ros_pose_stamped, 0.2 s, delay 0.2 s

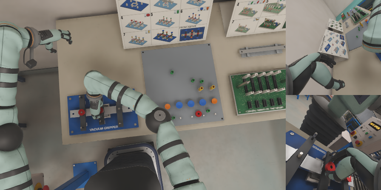R 434 57 65, 0 0 -100, -92 39 0, 22, tips 13 21 104, 21 55 105, 6 56 105. L 662 124 296, 0 0 -100, -49 87 0, 50, tips 13 -8 105, 20 -71 106, 5 -71 106. Base. Camera 308 -125 1042, 17 -2 -99, -15 -99 0
right_pose: {position: {x: 0.4338, y: 0.0569, z: 0.0648}, orientation: {x: -0.554, y: 0.832, z: -0.001, w: 0.001}}
right_gripper: {position: 0.0220}
right_thumb: {thumb_x: 0.0130, thumb_y: 0.0208, thumb_z: 0.1043}
right_index: {index_x: 0.0207, index_y: 0.0549, index_z: 0.1055}
right_middle: {middle_x: 0.0055, middle_y: 0.0557, middle_z: 0.1053}
left_pose: {position: {x: 0.6621, y: 0.1237, z: 0.2957}, orientation: {x: -0.253, y: 0.968, z: -0.001, w: 0.001}}
left_gripper: {position: 0.0500}
left_thumb: {thumb_x: 0.0126, thumb_y: -0.0081, thumb_z: 0.1046}
left_index: {index_x: 0.0203, index_y: -0.0706, index_z: 0.1055}
left_middle: {middle_x: 0.0054, middle_y: -0.0707, middle_z: 0.1056}
base: {forward: 0.0000, left: 0.0000, turn_left: 0.000}

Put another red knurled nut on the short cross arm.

right_pose: {position: {x: 0.4339, y: 0.0574, z: 0.0630}, orientation: {x: -0.403, y: 0.915, z: -0.001, w: -0.001}}
right_gripper: {position: 0.0075}
right_thumb: {thumb_x: 0.0139, thumb_y: 0.0326, thumb_z: 0.1016}
right_index: {index_x: 0.0195, index_y: 0.0484, index_z: 0.1035}
right_middle: {middle_x: 0.0049, middle_y: 0.0512, middle_z: 0.1038}
left_pose: {position: {x: 0.6622, y: 0.1237, z: 0.2957}, orientation: {x: -0.253, y: 0.968, z: 0.000, w: 0.002}}
left_thumb: {thumb_x: 0.0127, thumb_y: -0.0078, thumb_z: 0.1046}
left_index: {index_x: 0.0203, index_y: -0.0712, index_z: 0.1055}
left_middle: {middle_x: 0.0054, middle_y: -0.0712, middle_z: 0.1057}
